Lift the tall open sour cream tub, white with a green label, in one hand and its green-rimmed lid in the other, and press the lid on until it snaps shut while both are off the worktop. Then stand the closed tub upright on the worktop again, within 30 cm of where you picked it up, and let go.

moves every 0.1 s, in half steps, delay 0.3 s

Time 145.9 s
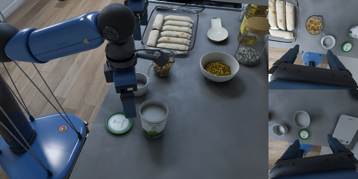C548 R492627355507600500506499400094e415592376 L503635445507600494473496404094e429604477

hold
R498498496505494497500 L496500486500500497500
R496496489515486489500 L492500464501500496500
R496496480524476479500 L484502436502498491500
R494494473531468468500 L478502409502498489500
R492490467534466458500 L474504393500500484500
R493488465535468451500 L475506385500500482500
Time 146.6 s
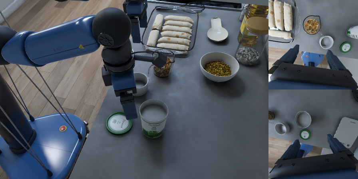C548 R492626353514598511517508402094e412594372 L501635438511599495474498404094e427604474

R498486469531474447500 L475508385500502482500
R501486472529482443500 L477508387497504482500
R501486472526490440500 L477510390495504482500
R505484470521496439500 L477512387493506481500
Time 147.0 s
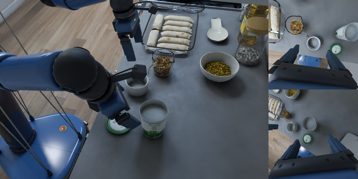C548 R491624346537585537542520412094e404598364 L496637416522598495474501404094e423604466

R507482471516502439500 L476516388492508479500
R505484473513508442500 L477516392489508479500
R505488476510512453500 L481516412490508484500
R509490481506510468500 L486514437
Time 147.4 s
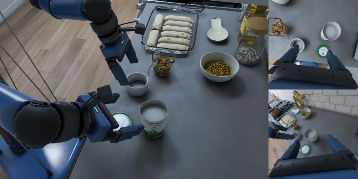C548 R492621340566553553556512418094e393604359 L491639391535593491470502405094e419601455

R508494488503506484500 L492510467497502497500
L498504490
hold
R500500503500500500500
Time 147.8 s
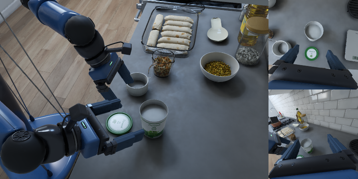C548 R493618334582527550552501415094e387608360 L487643374543589485466501406094e415598447

hold
L500500500
hold
L500500500
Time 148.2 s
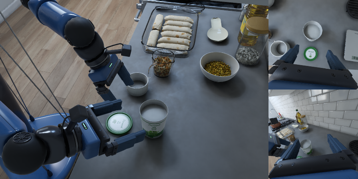C548 R494619334583526550551500414094e386608360 L487643373543589484466500406094e415597447

R502508501e500510500 L500508500e500510500
R502524501e500524500 L500524500e500524500
R500538500e500536500 L500538500e500536500
R500548500e500540500 L500548500e500542500
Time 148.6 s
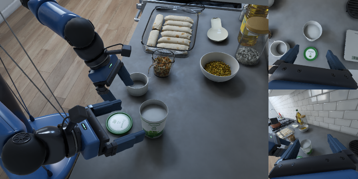C548 R494619334583526550551500414094e386609360 L487644373543589484466500406094e415598447

R500548500e500542500 L500548500e500542500
R500544500e500542500 L500544500e500542500
R499540502e500542500 L500540500e500542500
R499538502e500542500 L499540502e500542500
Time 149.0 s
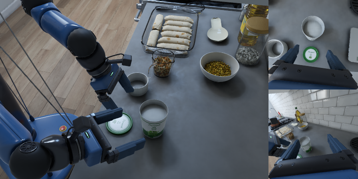C548 R494628334583526550551500414094e386615360 L487653373543589484466500406094e415604447

R499538502e500542500 L499538502e500542500
R500540500e500542500 L500540500e500542500
R500534500e500542500 L500534500e500542500
R500520500e500532500 L500520500e500532500
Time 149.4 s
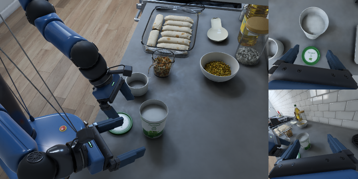C548 R494637334583526550551500414094e386624360 L487662373543589484466500406094e415614447

hold
hold
hold
hold
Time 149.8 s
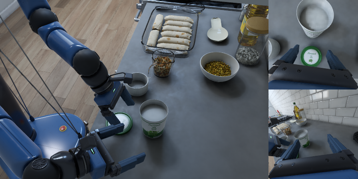C548 R494644334583526550551500414094e386633360 L488668373543589484466500406094e415622447

hold
L504516498
L508532497
L507542498
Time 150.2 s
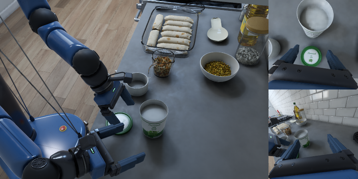C548 R494643335583526550551500414094e386633360 L487668373543589484466500406094e415622447

L503544500
L500536500
L497524500
L492514503
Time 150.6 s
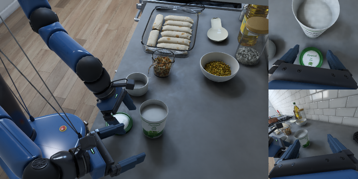C548 R494644334583526550551500414094e386633360 L489677373543589485466500406094e416621446

L488508505
hold
L496498502
hold
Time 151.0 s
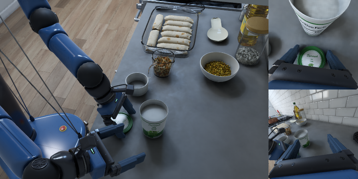C548 R494644334583526550551500414094e386633360 L488680373543589484466500406094e415622446

L500500500500500500495
hold
hold
L500500500500500500505
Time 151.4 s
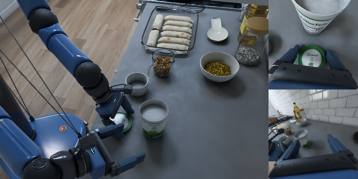C548 R494644334583526550551500414094e386633360 L487680374543589484466500406094e415623447

hold
L499500502500500500505
hold
hold
R499500513 L498480499
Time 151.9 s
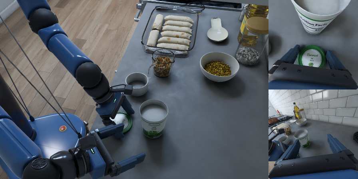C548 R494644334583526550551500414094e386633360 L487681373543589484466500406093e415622447

R502500528 L500458500
R504500546 L496434507
R510502562 L491422519500498500500
R515508574 L476438546
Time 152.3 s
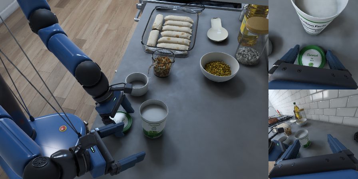C548 R494644336583526550551500414094e386633360 L487678373543589484466500406093e414623447

R518510580 L461462572
R520512574 L455484585502498501500
R521514564500500497500 L456496584
R517514544 L463502566
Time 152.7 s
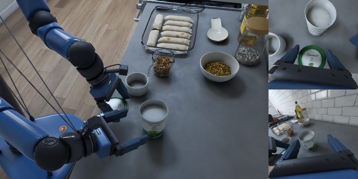C548 R496645350583526550551500414094e384637367 L483664380543589484466500406093e412627451

R514512526 L475504544500498500500
R509506511 L487502524
hold
hold
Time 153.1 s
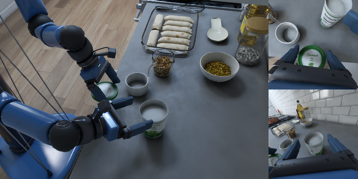C548 R501648363583525550551499414094e383639374 L475662396543589485467500405093e404637463

hold
R499500502
hold
hold
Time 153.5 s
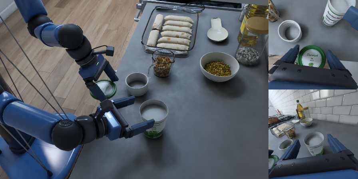C548 R501649363583525550551500414094e384639374 L474663398543589485468500405093e402639466

R499498502 L498500499
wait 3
R503516503
R508536507
R513554509
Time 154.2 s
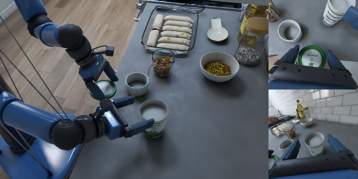C548 R501649364583525550551500414094e383639374 L474663398543589485468500405093e402639466

R518568510499500502500
R525572514
R534568519
R537546522
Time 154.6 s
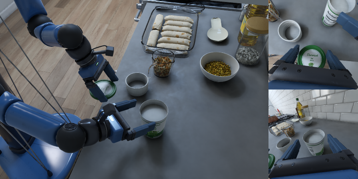C548 R503656365583525550552500414094e384639375 L473663398543589485468500405093e402639466

R534526522
R528514519
R522508514
R512502508
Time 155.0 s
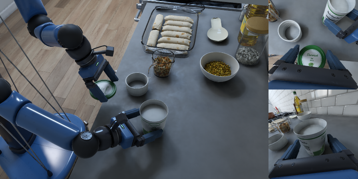C548 R510670369583526550551500414094e392635374 L474663398543589485468500405093e402639466

hold
hold
R498500499502500501495
hold
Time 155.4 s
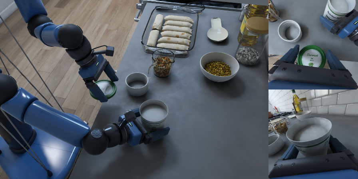C548 R515672372583526549551500414094e397632374 L474663398543589485468500405093e402639466

R500498500500500500500
R500498500500500500495
hold
R499500502500500500495
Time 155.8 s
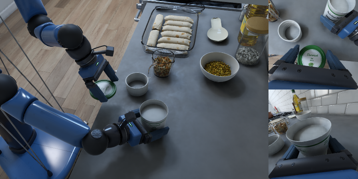C548 R515672372583526550551500414089e397632373 L474663398543589485468500405093e402639466

hold
hold
hold
R500500500500500500495
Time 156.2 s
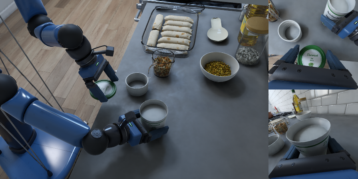C548 R515672372583526550551500414083e397632373 L474663398543589485468500405093e402639466

hold
R500500500500500500505
hold
R500498500 L500496500
R497488500 L500480500
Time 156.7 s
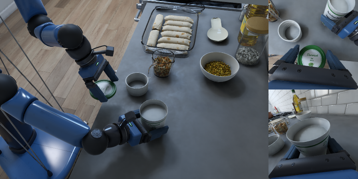C548 R515672372583526550551500414082e397632373 L473663398543589485468500405093e402639466

R496472499500498500500 L500458500500502500500
R490450499498494499500 L501432496500506500500
R477440499500488497500 L502412489500510500500
R454452495501482498505 L512410468502516501500
R434472490500478500500 L523422446502518501500
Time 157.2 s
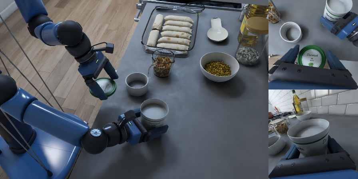C548 R514668371582527551552500415082e395634374 L474657398543589484467500406093e404637463

R427490489501478498500 L533450423500518500500
R433500489501480498500 L539476410498520499500
R447504491500484500500 L541494408498518499500
R464500495500490500500 L538504411498514499500
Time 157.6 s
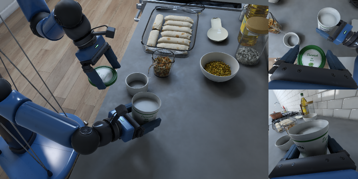C548 R503660370575527561563500423082e389636372 L478639389541589480456500410093e413627452

R482498500 L529506430498508499500
L521504452
L510502477
hold
